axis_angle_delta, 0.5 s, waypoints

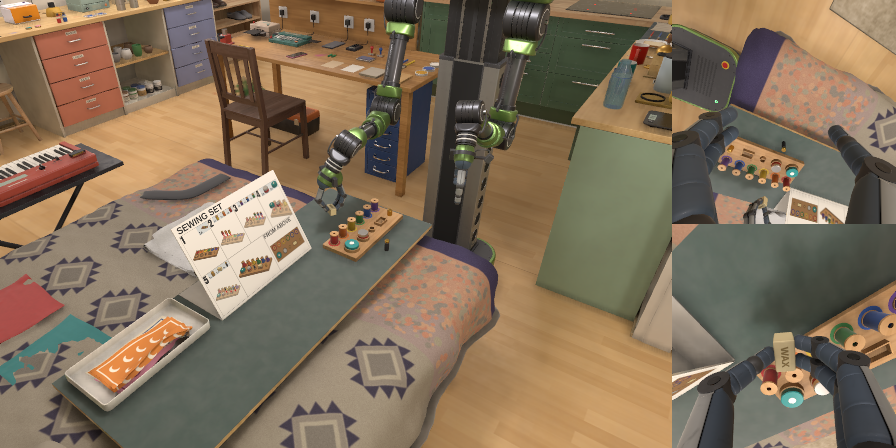R 619 -184 106, -1 1 -100, -87 49 2, 17, tips 0 -17 144, 12 18 146, -12 17 146. L 517 230 257, 1 0 -100, 94 34 1, 100, tips 0 59 146, 12 -58 146, -12 -58 146. Base. Camera 1828 671 1042, -68 -47 -56, -56 83 -1

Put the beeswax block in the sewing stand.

right position: -7.6 9.1 0.4; rotation: -0.01 0.00 -1.00 35.5; gripper: 0.2; thumb: 0.0 0.9 -0.3; index: 0.0 -0.7 -0.2; middle: 0.0 -0.8 -0.3
left position: 0.0 0.0 0.0; gripper: 10.0; thumb: 0.0 0.0 0.0; index: 0.0 0.0 0.1; middle: 0.0 0.0 0.1
base: 0.0 0.0 0.0
